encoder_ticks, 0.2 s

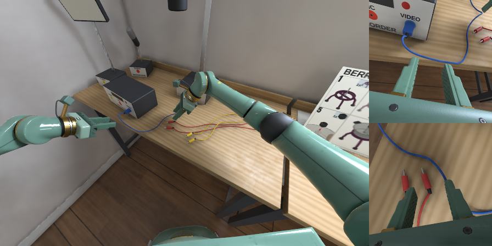R joints 73 14 -61 64 -122 86 -71, 601 -4 53, 5 57 -82, 100 -9 0, 42. L joints 73 76 -82 113 -99 26 -18, 534 274 94, 60 -55 -57, -67 -74 1, 36. Torso joints 305. Base. Head -5 48. Camera 157 -7 479, 67 -6 -74, -9 -100 0
2876,2209,1357,2773,657,3023,1237,42,2884,2910,1113,3328,926,2346,1841,36,305,0,0,2048,1989,2595

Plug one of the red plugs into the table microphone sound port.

2878,2187,1347,2731,674,3025,1181,30,2883,2910,1113,3327,928,2345,1838,36,305,0,0,2048,1989,2595
